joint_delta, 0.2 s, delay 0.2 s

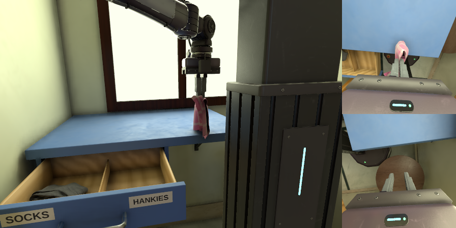R joints 30 59 -66 97 -55 -19 22, 363 -246 851, 1 21 -98, 100 -2 1, 29. L joints -20 25 -51 115 1 -85 55, 188 51 861, -2 2 -100, 2 -100 -2, 2. Torso joints 894. Base. Camera -419 251 941, 96 -16 -21, -17 -98 -3

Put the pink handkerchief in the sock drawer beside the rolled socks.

R501499500498500501499500 L375639520568526603514498 B500500500
